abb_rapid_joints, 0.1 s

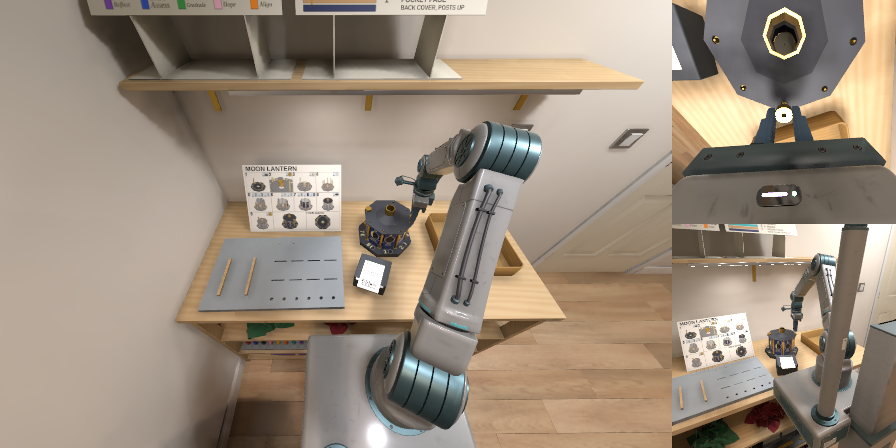R joints 25 43 12 91 -11 48 -81, 602 -159 175, -1 0 -100, 96 -29 -1, 22. Torso joints 603. Base. Head -1 49. Camera 2 149 812, 66 -1 -75, -1 -100 0
MoveAbsJ [24.6,42.9,12.1,90.5,-11.0,48.1,-81.2], vmax, fine, tool0;
g_MoveTo 22.3;
Set_torso [602.8];
Set_base [0.0,0.0,0.0];
Set_head [-0.6,48.7];

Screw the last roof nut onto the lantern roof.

MoveAbsJ [24.5,43.3,11.9,90.9,-11.1,47.2,-80.9], vmax, fine, tool0;
g_MoveTo 14.6;
Set_head [-0.6,48.6];
